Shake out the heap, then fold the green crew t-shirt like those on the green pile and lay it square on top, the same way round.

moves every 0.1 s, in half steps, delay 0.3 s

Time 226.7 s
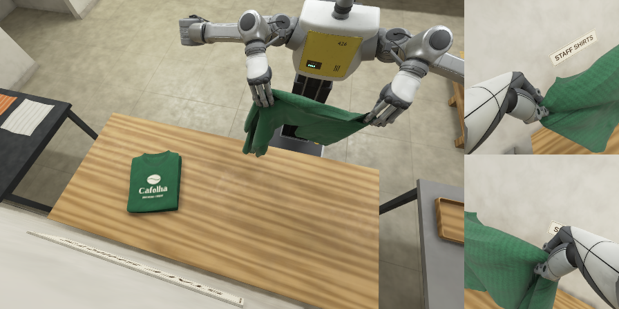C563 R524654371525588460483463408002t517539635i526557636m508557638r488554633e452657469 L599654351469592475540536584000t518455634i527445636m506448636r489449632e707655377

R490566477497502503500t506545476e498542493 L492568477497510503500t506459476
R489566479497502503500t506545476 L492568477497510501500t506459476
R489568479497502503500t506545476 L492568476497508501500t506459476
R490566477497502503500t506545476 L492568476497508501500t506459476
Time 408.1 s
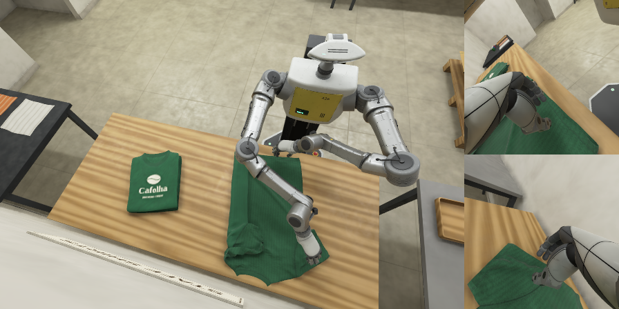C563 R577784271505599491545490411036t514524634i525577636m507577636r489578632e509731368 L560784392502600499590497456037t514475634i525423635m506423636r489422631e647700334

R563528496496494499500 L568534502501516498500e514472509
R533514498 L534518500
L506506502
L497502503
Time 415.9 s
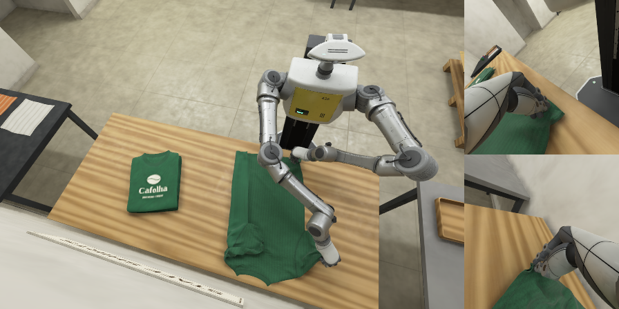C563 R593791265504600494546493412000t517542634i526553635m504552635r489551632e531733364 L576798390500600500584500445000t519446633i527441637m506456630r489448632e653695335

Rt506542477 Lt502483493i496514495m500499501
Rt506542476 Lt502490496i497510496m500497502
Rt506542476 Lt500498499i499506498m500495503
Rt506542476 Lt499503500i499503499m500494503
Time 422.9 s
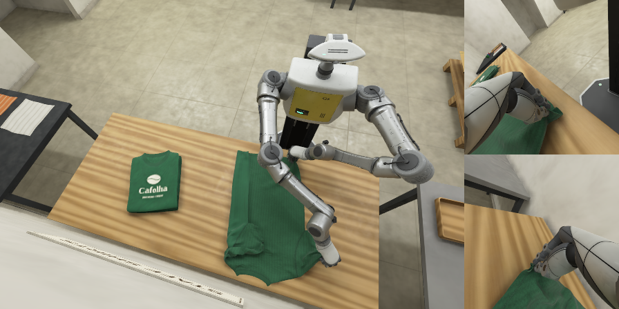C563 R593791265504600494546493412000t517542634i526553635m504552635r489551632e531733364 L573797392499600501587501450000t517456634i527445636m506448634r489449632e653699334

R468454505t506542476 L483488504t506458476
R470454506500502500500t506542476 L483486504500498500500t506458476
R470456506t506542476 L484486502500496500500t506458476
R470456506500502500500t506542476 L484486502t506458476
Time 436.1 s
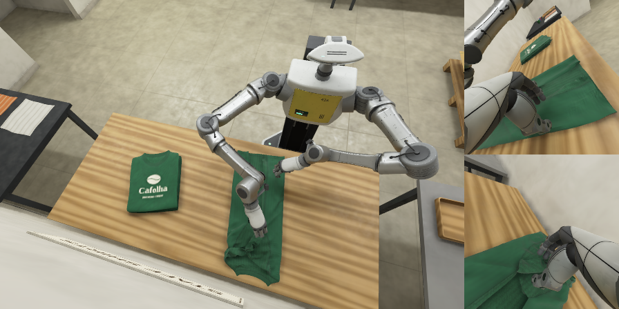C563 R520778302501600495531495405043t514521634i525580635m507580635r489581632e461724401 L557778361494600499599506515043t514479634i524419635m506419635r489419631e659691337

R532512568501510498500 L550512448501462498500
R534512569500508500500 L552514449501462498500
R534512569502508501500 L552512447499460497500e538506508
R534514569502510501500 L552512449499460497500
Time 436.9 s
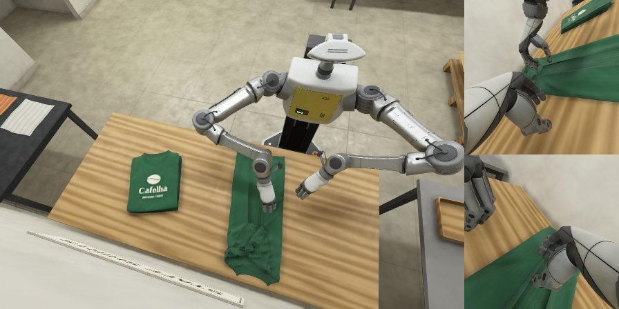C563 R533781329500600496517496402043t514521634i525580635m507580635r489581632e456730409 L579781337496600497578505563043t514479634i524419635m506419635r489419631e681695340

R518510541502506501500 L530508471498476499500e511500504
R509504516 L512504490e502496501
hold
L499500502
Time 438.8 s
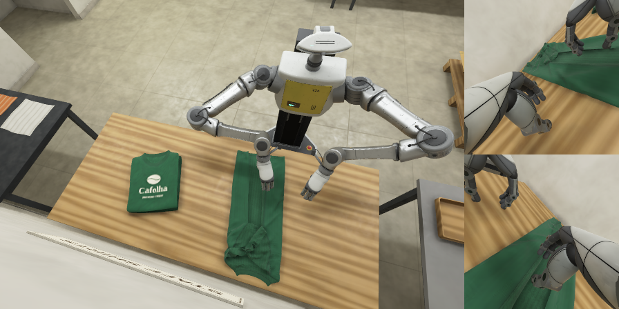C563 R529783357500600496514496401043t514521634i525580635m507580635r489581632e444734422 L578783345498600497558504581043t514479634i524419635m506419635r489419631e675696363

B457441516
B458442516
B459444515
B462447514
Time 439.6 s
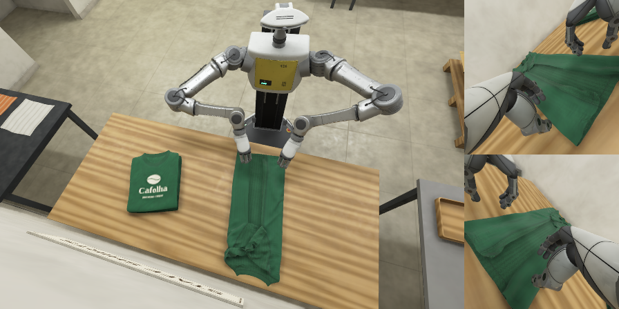C563 R502783395501600496523496403043t514521634i525580635m507580635r489581632e412734452 L552783387498600496551504586043t514479634i524419635m506419635r489419631e648696412

B485480505
B491489503
hold
hold
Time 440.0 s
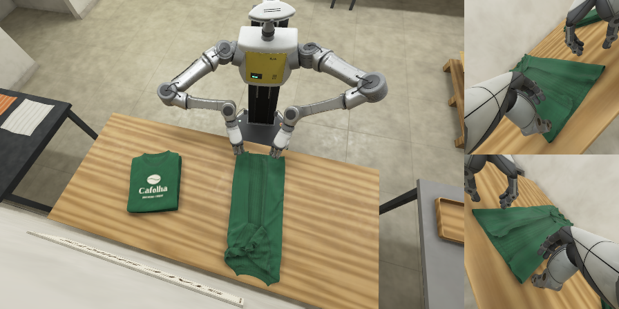C563 R494783405501600496525496403043t514521634i525580635m507580635r489581632e403734460 L544783398498600496549504587043t514479634i524419635m506419635r489419631e639696426

hold
hold
hold
R509518499496504499500 L508518497497498501500
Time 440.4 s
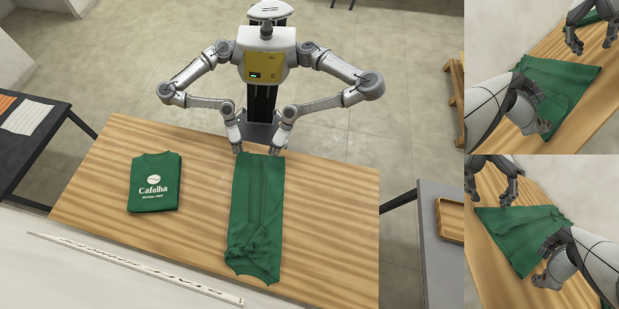C563 R494783405501600496525496403043t514521634i525580635m507580635r489581632e402734461 L545783399498600497549504587043t514479634i524419635m506419635r489419631e639696427

R517536496494508498500 L514538491495494502500
R522548493492508499500 L518550487492494503500
R522548493492508499500 L516548487492494505500
R521548495493510497500 L517548489492494503500
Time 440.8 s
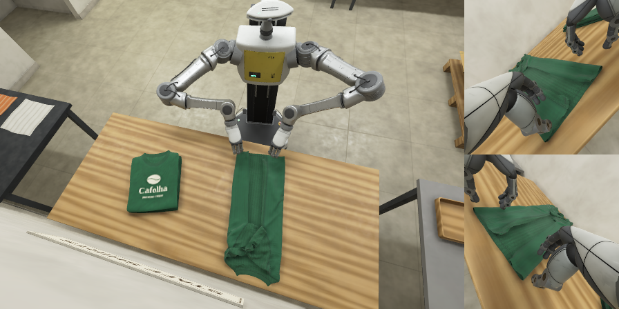C563 R496787405501600494522494403043t514521634i525580635m507580635r489581632e404738460 L546786398498600495547506588043t514479634i524419635m506419635r489419631e640700427

R521546495493510497500 L515546489494494504500e507542498
R512540496 L509542493
R504534500 L503536499497498501500
R499532502e502516505 L501532503
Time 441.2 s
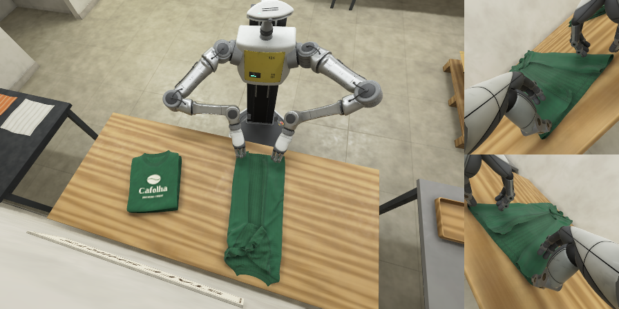C563 R500796403502599489516489402043t514521634i525580635m507580635r489581632e409749459 L549796395495599490543511589043t514479634i524419635m506419635r489419631e643710426

R501530503e503514503 L499528502
R501518503 L501518503
hold
hold
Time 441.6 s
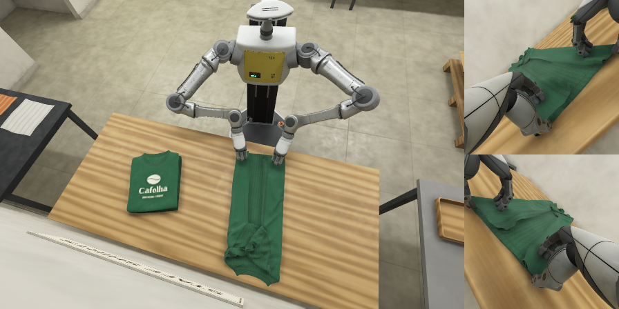C563 R501803403502599488515488402043t514521634i525580635m507580635r489581632e410754459 L549803395495599489542512590043t514479634i524419635m506419635r489419631e642716425

hold
R501506498t500502500i500497500m500496500r500496500 L499506497t500497500i500502500m500503500r500503500
R499506497t501504500i500496500m500495500r500494500 Lt501496500i500504500m500505500r500505500
R500506496i500496500m500495500 L500506496
Ri500496500m500495500r500494500 L500506496t501495500i500503500m500505500r500505500
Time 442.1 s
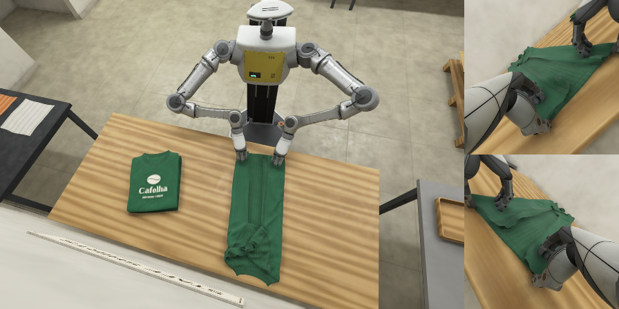C563 R501803403502599488515488402042t514521634i525580635m506580635r489580632e410754459 L549803395495599489543512590043t514478634i524420635m506420635r489419631e642716425

R500506496i500496500m500495500r500494500 L500506494t501495500i500503500m500505500r500505500
R500506496t501504500i500496500m500495500r500494500 L500506496t501495500i500503500
R498506495t501504500i500496500m500494500r500494500 L500506496t501495500i500503500m500505500r500504500
Rt501505500i500496500m500494500r500494500 L500506496t501494500i500503500m500505500r500504500
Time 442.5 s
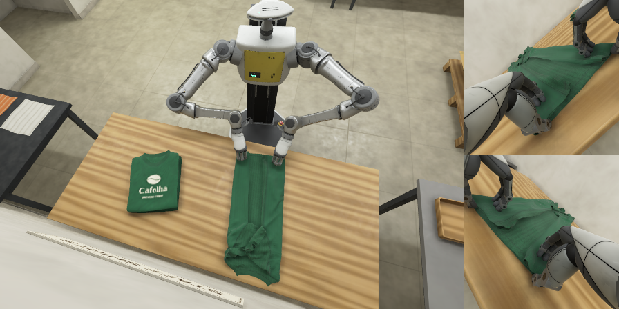C563 R501803402502599489515488402035t514522634i525575635m506573636r489572632e410754459 L549803394495599489542512590036t514477634i524424635m506426635r489426631e642716425

R500506496i500496500m500494499r500494500 L500506496t501494500i500503501m500505500r500504500
R500506496t501505500i500496500m500494499r500494499 L500506496t501494500i500503501m500505500r500504500
Rt501506500i500496500m500494500r500494499 Lt501493500i500504500m500505500r500504500
Ri500495500r500494500 Lt501493500i500506500m500505500r500504500
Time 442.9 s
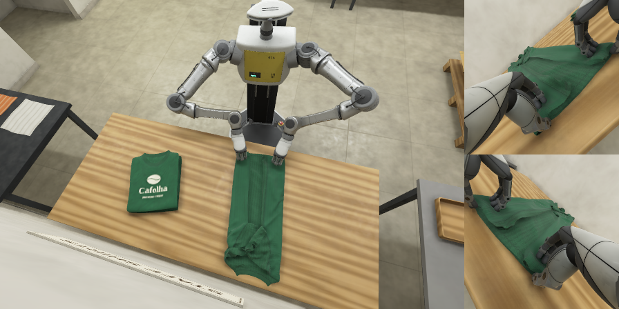C563 R501803401502599489515488402028t514524634i525570635m506566636r489565632e410754459 L549803393495599489542512590028t515474635i524428635m506432635r489431631e642716425

Rt501507500i500495500m500495500r500495500 Lt501493500i500506500m500505500r500505500
Rt501507500i500495500m500494500r500495500 Lt501493500i500506500m500505500r500505500
Rt501507500i500495500m500494500r500494500 L500506500t501492500i500507500m500505500r500505500
Rt501507500i500494500m500494499r500494500 Lt501492500i500507500m500505500r500505500
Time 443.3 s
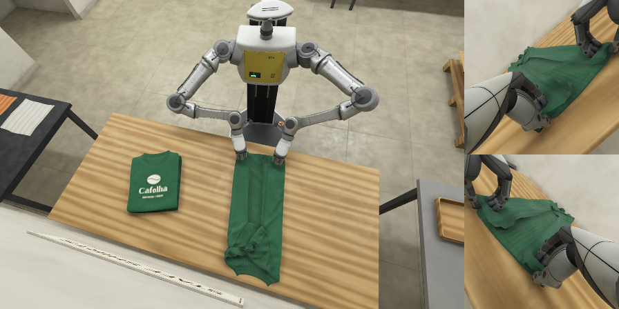C563 R501803401502599488515488402019t515527634i525565635m507561636r489559632e410754459 L549803393495599489542512590017t515468635i524434636m506438635r489436631e642716425

Rt501507500i500494500m500499499 Lt501492499i500507499m500505500r500505500
Rt501508500i500494500 Lt502491499i500508499m500506500r500505500
Rt501509499i499493499 Lt502491499i500508499m500506499r500505500
Rt502510499i499493498 Lt501492499i500507498m500503499r500505500
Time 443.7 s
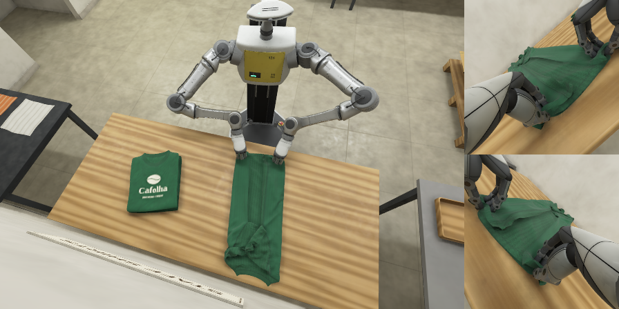C563 R501803400502599488515488402009t516533635i525559636m507557636r489553632e410754459 L549803393495599489542512590005t516462636i525440636m506443636r489443631e642716425

Rt502514496i498491497m500496498 Lt502485495i498509497m500506497r500503500
R499496504t504530488i496483493m499491496 L500496504t504468486i496516493m499512494
R500482506t506543478i493475488m499486494 L502482507t507454475i493524488m499516491
R501470509t506545476i492474487m499486493 L502468507t507452473i494526486m498516491
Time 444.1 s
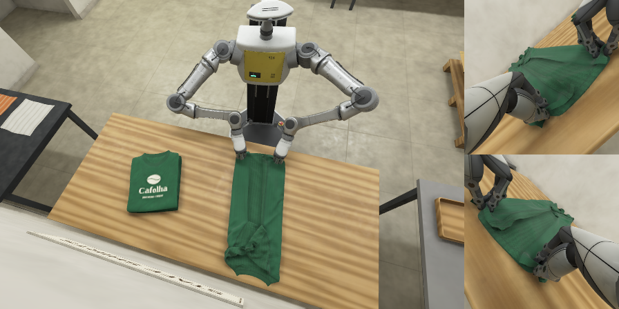C563 R501803401502599488515488402004t516537636i526556636m507558636r489553632e410754459 L549803392495599488542513590000t517460636i526446636m507445637r489448631e642716425

R501464509t506545476m499485493 L501462509t507453474e502468505
R499464508t506545476i492475487 L501464509t506455474i494525487e500466504
R501464509t506545475 L501466509t506456475
R502474507t507546475i492474486m496485492 L502474505t506456475m497514492
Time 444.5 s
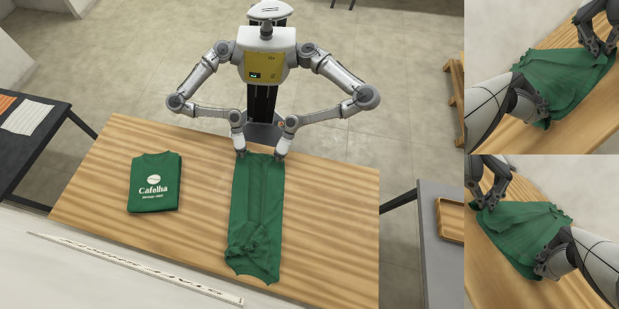C563 R501798402502599488515488402001t517539635i525554636m509557636r489553632e410751458 L549797394495599489542513590000t517457635i525446636m507448636r489449631e643712426

Rt507546475 L500488504t506456475
Rt507546475 Lt506456475
Rt507546475 Lt506456475
R499500502t507546475 Lt506456475
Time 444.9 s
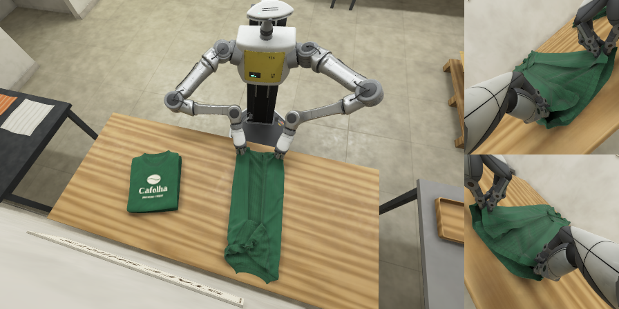C563 R501792403502599488515488402000t517539635i526553636m510557636r489552632e409748457 L549792395495599489542513590000t517457635i525446636m507448636r489449631e643708427

Rt507546475 Lt506456475
Rt507546475 Lt506456475
Rt507546475 Lt506456475
Rt507546475 Lt506456475
Rt507546475 Lt506456475
R501506503t507546475 L501504503t506456475
R503518508t507546475 L502518507t506456475
R504530512499500502500t507546475e503518503 L504530512t506456475
R505536515t507546475e505522504 L505536515t506456475
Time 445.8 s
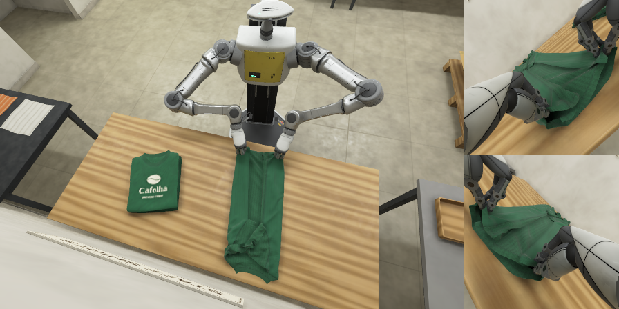C563 R501792403502599488515488402000t517539635i526554636m510557636r489552632e409748458 L549792395495599489542512590000t517457635i525446636m507448636r489449631e643708427

R503530514t507546475e502520505 L506532513t506456475
R503518510t507546475e500512504 L503520510502500501500t506456475
Rt507546475e499504502 Lt506456475
Rt507546475 Lt506456475
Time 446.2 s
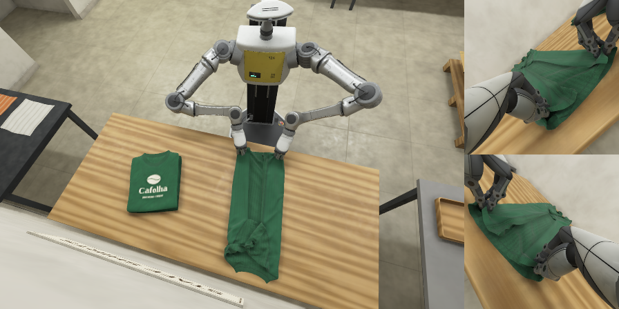C563 R501798405501599488515488402000t517539635i526554636m510557636r489552632e410752458 L550798397495599489542512590000t517457635i525446636m507448636r489449631e644713427

Rt507546475 Lt506456475
Rt507546475 Lt506456475
Rt507546475 Lt506456475
Rt507546475 Lt506456475
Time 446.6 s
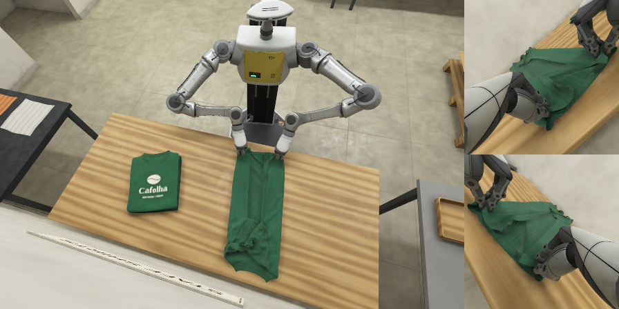C563 R502799405501599488515488402000t517539635i526554636m510557636r489552632e410753459 L550800397495599489542512590000t517457635i525446636m507448636r489449631e644714427

Rt504536483i495483492m496490495r500504500 Lt504466482i495516492m499507495r500495501
R499498504t500509495i499506500m497507498r500512500 L501498503t500493495i499496499m500488500r500481502
R498496506t497485499i501522500m498520500r500525501 L500494504t497518499i499476501m500472502r500472500
R500494506t497479500i500526499m499523500r500526500 L500494504t496526500i498474500m499478500r500479499
R500496504t496476500i499523498m499518500r500516499 L500494504498500499500t495529501i499476499m499483499r500491498
R499496504t498490500i499510499m499507499r500507499 L500496504t498513500i499490499r500494499
R499496504t500498500i500502500m500501500 L500494504t500503500i499497500r500496500
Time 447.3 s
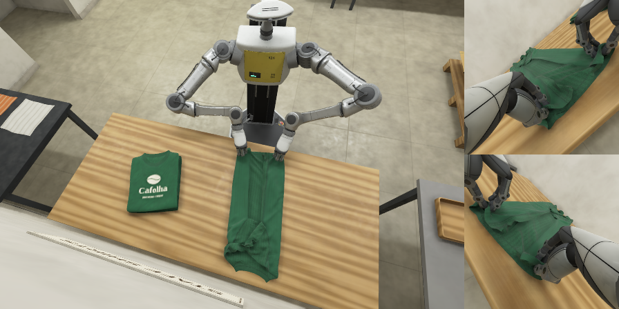C563 R501799406501599488515488402028t515529634i526572636m507575636r489575633e410752459 L550799398495599489542512590026t515468634i526428636m507425637r489424632e644713427

R499494504499500497500 Lt500498500
L501496503
R499500502500500500500i500499500
hold
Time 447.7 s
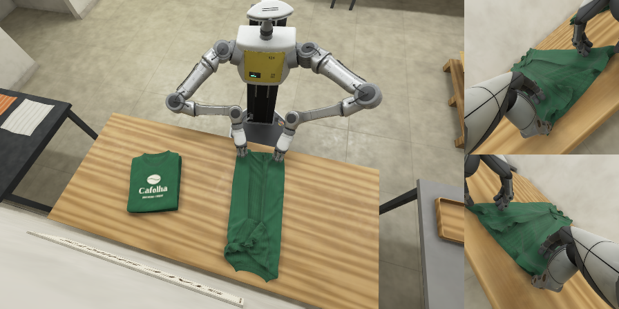C563 R501797406502599488515488402046t513519634i525582635m506581635r489582632e410752459 L550797398495599489542512590047t513481634i525418635m506419635r489418631e644713427

hold
hold
hold
hold
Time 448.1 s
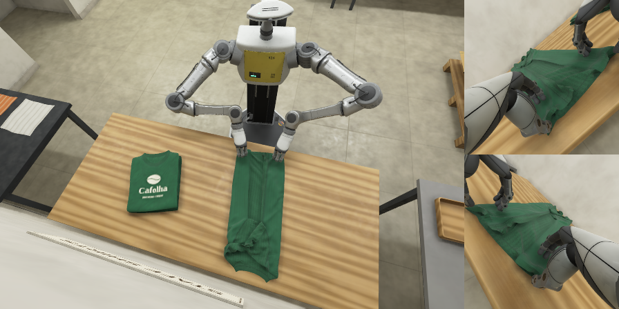C563 R501797406502599488515488402045t514520634i525582635m507581636r489582632e409752459 L550797398495599489542512590046t514480634i525418635m506419635r489418631e644712427

R503504497498502499500t500497500i500503500m500503500r500503500 L498504499497498501500t499503500i500497500m500497500r500496500
R504506489496504499500t499496500i500504500m500504500r500505500 L495508496497496501500t499504500i500496500m500496500
R506510485496506500500m500504500 L493510495497494503500
R506510485496506500500 L493512495
R505514493 L497516497497498501500r500499500
R501520498 L500520500e493512495
R499524502 L501524503
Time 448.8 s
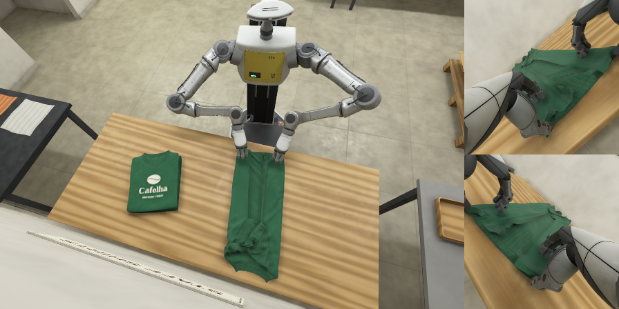C563 R502799404502599486512486402053t513516634i525585635m507585636r489586632e412754458 L549799397494599487539514591053t513484634i525415635m506415635r489414631e643715426

R499522502 L499524502
R499516502 L499516502
hold
hold
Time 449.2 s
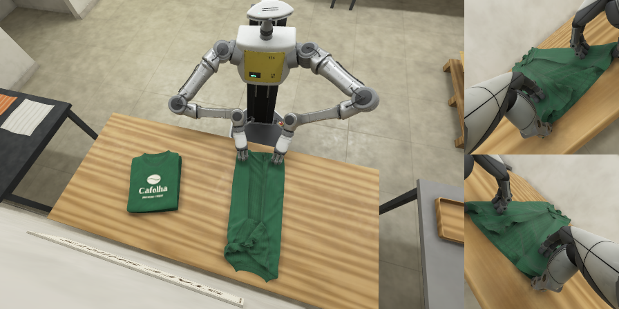C563 R502802403502599485511485402053t513516634i525585635m507586636r489586632e412757459 L549802397494599486539515591054t513484634i525414635m506415635r489414631e642718425

R500510500496500499500t500502500i500499500m500498499r500498500 L500510500497498501500t500499501i500502500m500501500r500502500
R500510500494500500500t501505500i500495500m500495499r500495500 L500510500495498502500t501496501i500505500m500505500r500505500
R501510498494500500500m500495500r500495500e499506504 L501510498492500503500
R501510498494500500500i500496500m500496500r500495500e499506504 L499510497492500503500i500505500m500504500r500505500
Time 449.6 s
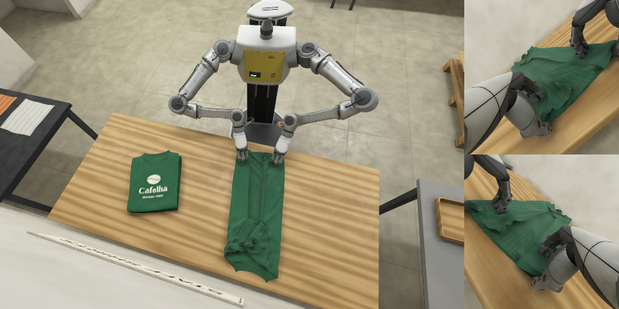C563 R502802403502599485512485402053t513516634i525585635m507586636r489586632e412757459 L549803397494599487539514591053t513483633i525414635m506415635r489414631e642718425

R500512496492502499500i500496500m500496500r500494500e500510504 L500512496t501495500i500505500m500504500r500505500
Ri500496500m500495500r500494500e500514506 L500514496493498502500t501495500i500505500m500504500r500505500
R500512496494500500500i500496500r500494500 L500514496492500503500i500505500m500504500r500505500
R500514496492500499500i500496500m500496500r500494500 L501514496492500503500t501494500i500505500m500504500r500505500
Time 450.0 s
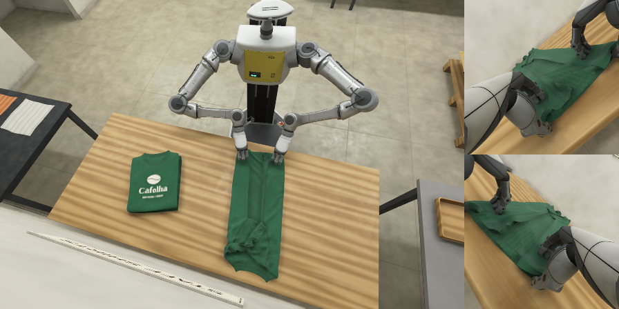C563 R502802403502598482512482402047t513517634i525580635m507580635r489580632e412757459 L549802397493598484539518590048t513484634i525420635m506420635r489420631e643719426

R498514495490500498500t501505500i500496500m500496500r500494500 L501514496490500505500i500505500m500504500r500505500
R497514497488500498500t501506500i500496500m500496500r500494500 L502516494487498506500t501493500i500505500m500504500r500505500
R498516495487500499500i500496500m500496500r500494500 L500516494487498506500i500505500m500504500r500505500
R498516495487502499500t501506500i500496500m500496500r500494500 L500518494487500506500t501493500i500505500m500504500r500505500
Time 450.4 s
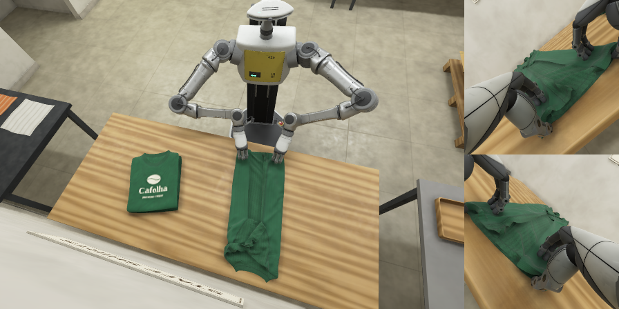C563 R503802403503598479511479403042t513517634i525575635m506575635r489572632e412758460 L549802397492598481539521590042t513484634i525427635m506425635r489426631e643721426

R498518495485502499500i500496500m500496500r500494500 L500518494485500505500t501492500i500505500m500504500r500505500
R498518495484500498500t501505500i500496500m500496500r500494500 L502520494484500507500t501493500i500505500m500504500r500505500
R500518496482500497500t501504501i500496500m500496500r500494500 L502520494482498508500t501494500i500505500m500504500r500505500
R500518496482500497500t500503501i500496500m500496500r500494500 L502518494482498508500t501495500i500506500m500504500r500505500e500538504
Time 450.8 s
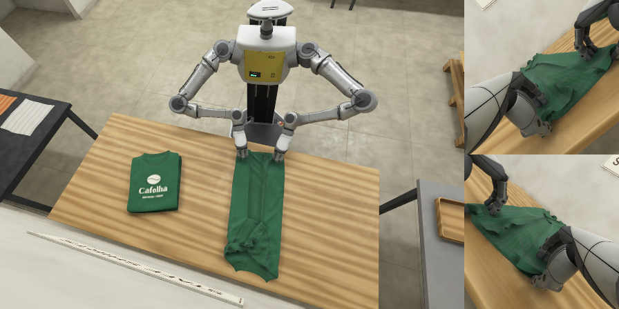C563 R502802402503596472511472405032t514521633i525570635m506570635r489565632e411761462 L549801396489596475538528588034t513481634i525433636m506430635r489432631e645724427

R499516497483500500500t500502501i500496500m500496500r500494499 L500518494483500506500t501496501i500506500m500504500r500505500
R497516497483500500500t500502501i500496500m500495500r500494499 L500516494484500507500t500498501i500506500m500504500r500505500
R499516497485500499500t500501501i500495500m500495500r500495500 L501516496487500506500t500499501i500506499m500504500r500506500
R499514497488500498500t500501501i500495500m500495500 L501514498488500504500t500500501i500506499m500505500r500506500
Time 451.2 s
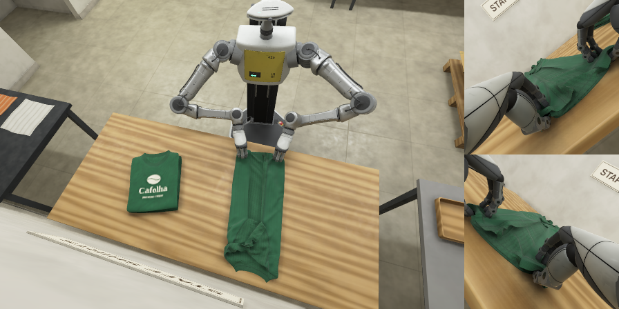C563 R502802402505592462511462408019t515530633i525565635m506565635r489557632e411765465 L549802396485593465536538585017t515470633i525440636m506435635r489439632e646729428

R500512496t500501501i500495500m500495500 L499512497t500500502i500505499m500505500r500506500
Ri500495500m500495500 Lt500500502m500505500
Rt500500502i500495500m500495500 L500510496t500500501m500505500
Rt500501501i500494499m500494499 Lt500498501m500505500
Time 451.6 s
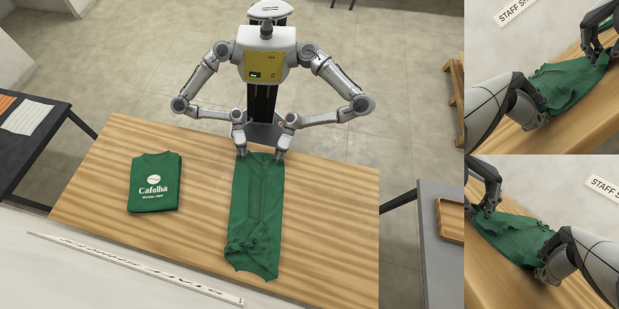C563 R502802401506589454510454412006t516536633i525559635m506559635r489552632e411768468 L549803395482589458535546582003t517463633i526446635m506440635r489446632e647733429

Rt500502501i500494498m500494499 Lt500497501m500505500
R499512497t500507498i498493497m500495497 Lt500501500i498502499m500501499
Rt502523491i496485494m499490495e501500498 Lt501485494i496512495m500507496
Rt505537482i493477489m498486492 Lt503470486i493521490m499512493
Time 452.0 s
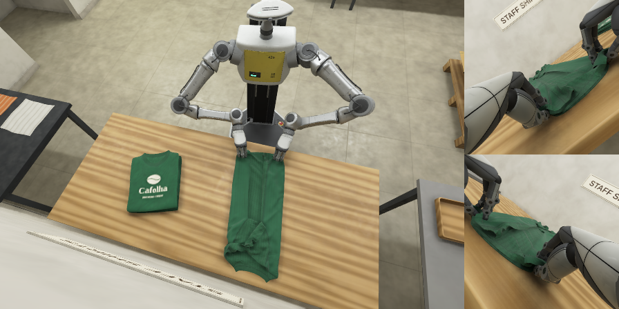C563 R502802401506588454510453412002t516538634i526556636m507556637r489552632e411768468 L549803395482589457535546581000t517460634i526446636m506445636r489449632e647733429

Rt505540479i493474487m498484491 Lt505460479i492526486m498515492
R499500502t505540479 L501498498t505461479
R499484502504500501500t505540479 L502480501503500499500t505462479
R499468504506500502500t505540478i492474486m499483491 L501466503505500498500t505462478e503466499
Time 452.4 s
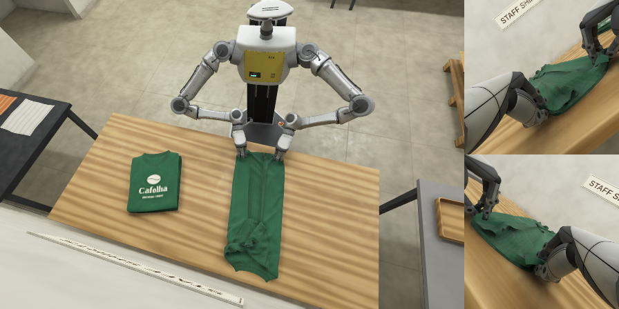C563 R502802401506588454510453412000t517540634i526554636m505556637r489552632e411767467 L549803395482589457535546581000t517458633i526446636m507446636r489449632e647734429

R498458506506500502500t505540478 L502458505505500498500t505462478e503458499
R497458507506500500500t505540478 L502458505505500498500t505462479e504456500
R498460506506502500500t505541478e496468481 L503460503505500498500t505463479
R500472504t505541478 L501470503505500498500t505463479m496514492
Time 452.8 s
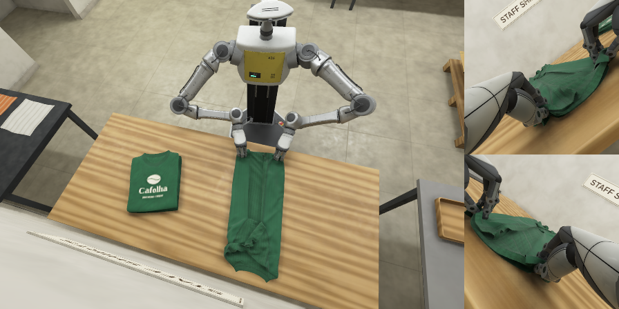C563 R502798401505590456511456411000t517540634i526554636m507556637r489552632e410764465 L549798395483590459535544582000t517456633i526446636m509446636r489449632e648728429

R501484503502500501500t505541478 L501484503t505463479
Rt506541478m497482491 Lt505463479
R499500502t505541478 Lt505463479
Rt506541478 L499500502t505463479
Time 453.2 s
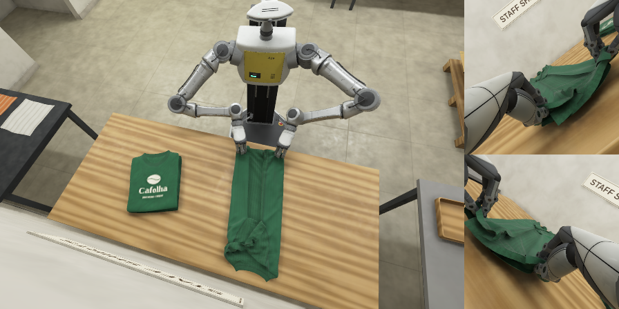C563 R502791402505591459510459409000t517540634i526554636m508556637r489552632e410759463 L550791395484591463536540584000t518456633i526447635m508448635r489449632e648721430

Rt506541478 Lt505463479
Rt506541478 Lt505464479
Rt506541478 Lt505464479
Rt506541478 Lt505464479
